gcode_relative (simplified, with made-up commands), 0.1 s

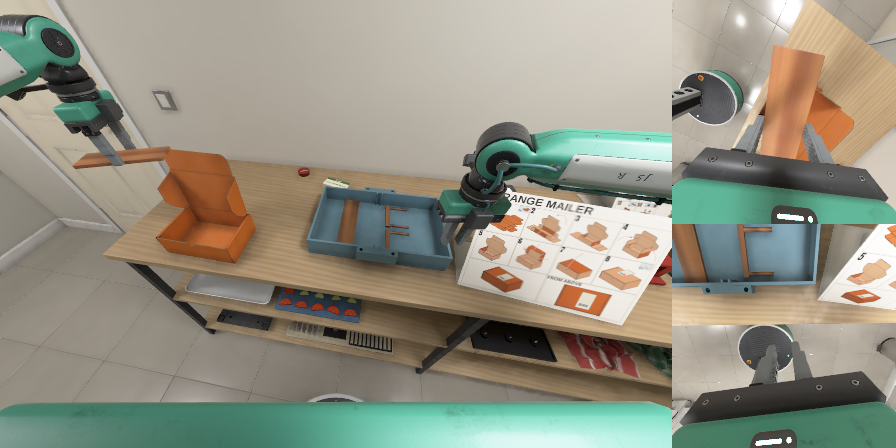R 458 -260 1114, 0 0 -100, 0 -100 0, 22. L 632 511 1226, 0 0 -100, 98 18 0, 57. Base. Head 0 46. Camera 136 1 1495, 70 0 -72, 0 -100 0

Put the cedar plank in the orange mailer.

T2 G91 G1 X-0.4 Y-2.6 Z-11.6 A0.0 B0.0 C-1.0 S40.0
